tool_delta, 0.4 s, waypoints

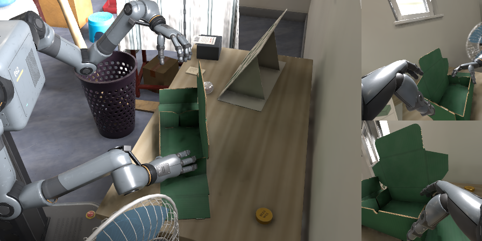R -37 855 819, 13 63 76, 97 -25 4, 96, tips 17 -11 122, 28 98 126, 6 108 124, -18 110 118. L -42 668 1133, 12 85 -52, -76 42 50, 84, tips 17 3 124, 28 -97 125, 6 -97 125, -17 -97 121. Base. Camera 926, -1 64 76, 100 2 0

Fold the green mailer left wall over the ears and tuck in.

R491497509505501505494t500506502i500498500m500496501r501486503 L437567529512505507501t500500500i500500500m500500500r500500500 B500500500
